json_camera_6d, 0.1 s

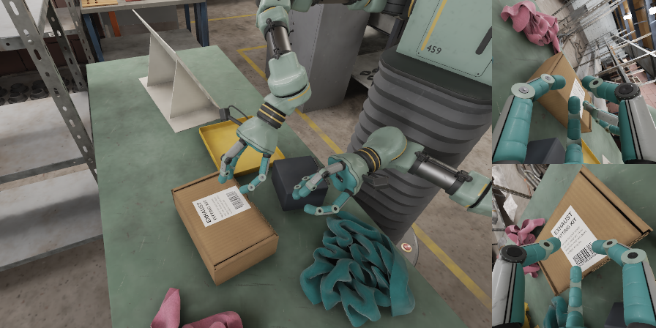R -33 33 638, -53 83 20, 54 14 83, 48, tips 0 -28 147, 24 22 148, -28 20 149. L 121 69 579, -86 45 -26, -11 -64 -76, 26, tips 0 21 147, 19 -11 147, -19 -10 147. Base. Camera 1460, 3 -71 -71
{"right": {"position": [-0.033, 0.033, 0.638], "rotation": [-0.658, -0.543, 0.522, 0.539, 0.144, 0.830], "gripper": 0.048, "thumb": [0.000, -0.028, 0.147], "index": [0.024, 0.022, 0.148], "middle": [-0.028, 0.020, 0.149]}, "left": {"position": [0.121, 0.069, 0.579], "rotation": [0.506, 0.620, -0.600, -0.110, -0.643, -0.758], "gripper": 0.026, "thumb": [0.000, 0.021, 0.147], "index": [0.019, -0.011, 0.147], "middle": [-0.019, -0.010, 0.147]}, "base": [0.000, 0.000, 0.000]}

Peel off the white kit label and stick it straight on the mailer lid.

{"right": {"position": [-0.027, -0.027, 0.665], "rotation": [-0.657, -0.543, 0.523, 0.541, 0.144, 0.829], "gripper": 0.041, "thumb": [0.000, -0.028, 0.147], "index": [0.024, 0.014, 0.147], "middle": [-0.024, 0.014, 0.147]}, "left": {"position": [0.123, 0.068, 0.580], "rotation": [0.506, 0.619, -0.601, -0.110, -0.644, -0.757], "gripper": 0.027, "thumb": [0.000, 0.021, 0.147], "index": [0.019, -0.011, 0.147], "middle": [-0.019, -0.011, 0.147]}, "base": [0.000, 0.000, 0.000]}
